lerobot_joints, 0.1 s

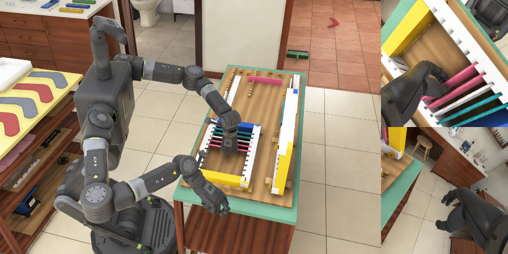R joints 62 77 -64 118 49 -73 66, 455 -390 140, 0 0 -100, 93 -37 0, 50, tips 15 14 124, 24 79 126, 6 80 126, -10 40 66, -21 39 59. L joints 82 5 -96 62 79 -84 -45, 516 46 46, 16 66 -73, 17 71 68, 2, tips 15 -39 125, 24 -56 125, 6 -56 126, -10 -43 56, -22 -42 51. Torso joints 299. Base. Camera 452 -1198 1171, -7 78 -63, 100 7 -3
{"right_j1.pos": 62.0, "right_j2.pos": 77.1, "right_j3.pos": -64.3, "right_j4.pos": 117.5, "right_j5.pos": 49.0, "right_j6.pos": -72.7, "right_j7.pos": 66.4, "right_grip.pos": 52, "right_thumb_x.pos": 15.1, "right_thumb_y.pos": 14.3, "right_thumb_z.pos": 124.5, "right_index_x.pos": 24.1, "right_index_y.pos": 79.3, "right_index_z.pos": 125.9, "right_middle_x.pos": 6.5, "right_middle_y.pos": 80.0, "right_middle_z.pos": 125.8, "right_ring_x.pos": -10.1, "right_ring_y.pos": 40.2, "right_ring_z.pos": 66.0, "right_little_x.pos": -21.1, "right_little_y.pos": 39.4, "right_little_z.pos": 59.3, "left_j1.pos": 81.8, "left_j2.pos": 4.9, "left_j3.pos": -95.6, "left_j4.pos": 62.2, "left_j5.pos": 79.5, "left_j6.pos": -83.8, "left_j7.pos": -44.5, "left_grip.pos": 2, "left_thumb_x.pos": 14.8, "left_thumb_y.pos": -39.3, "left_thumb_z.pos": 124.8, "left_index_x.pos": 24.1, "left_index_y.pos": -56.4, "left_index_z.pos": 125.2, "left_middle_x.pos": 6.1, "left_middle_y.pos": -56.1, "left_middle_z.pos": 125.5, "left_ring_x.pos": -10.4, "left_ring_y.pos": -42.9, "left_ring_z.pos": 55.7, "left_little_x.pos": -21.9, "left_little_y.pos": -41.7, "left_little_z.pos": 51.0, "t1.pos": 298.8, "forward.pos": 0.0, "left.pos": 0.0, "turn_left.pos": 0.0}

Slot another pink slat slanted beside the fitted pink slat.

{"right_j1.pos": 62.0, "right_j2.pos": 77.1, "right_j3.pos": -64.3, "right_j4.pos": 117.6, "right_j5.pos": 49.0, "right_j6.pos": -72.7, "right_j7.pos": 66.4, "right_grip.pos": 52, "right_thumb_x.pos": 14.9, "right_thumb_y.pos": 14.1, "right_thumb_z.pos": 124.5, "right_index_x.pos": 24.2, "right_index_y.pos": 79.2, "right_index_z.pos": 125.9, "right_middle_x.pos": 6.4, "right_middle_y.pos": 80.2, "right_middle_z.pos": 125.8, "right_ring_x.pos": -10.2, "right_ring_y.pos": 40.2, "right_ring_z.pos": 65.8, "right_little_x.pos": -20.8, "right_little_y.pos": 39.4, "right_little_z.pos": 59.3, "left_j1.pos": 81.8, "left_j2.pos": 4.9, "left_j3.pos": -95.5, "left_j4.pos": 62.1, "left_j5.pos": 79.5, "left_j6.pos": -83.8, "left_j7.pos": -44.5, "left_grip.pos": 0, "left_thumb_x.pos": 14.8, "left_thumb_y.pos": -48.3, "left_thumb_z.pos": 121.8, "left_index_x.pos": 23.1, "left_index_y.pos": -52.4, "left_index_z.pos": 123.2, "left_middle_x.pos": 6.1, "left_middle_y.pos": -52.1, "left_middle_z.pos": 123.5, "left_ring_x.pos": -10.7, "left_ring_y.pos": -42.5, "left_ring_z.pos": 56.0, "left_little_x.pos": -21.5, "left_little_y.pos": -41.7, "left_little_z.pos": 51.1, "t1.pos": 298.8, "forward.pos": 0.0, "left.pos": 0.0, "turn_left.pos": 0.0}
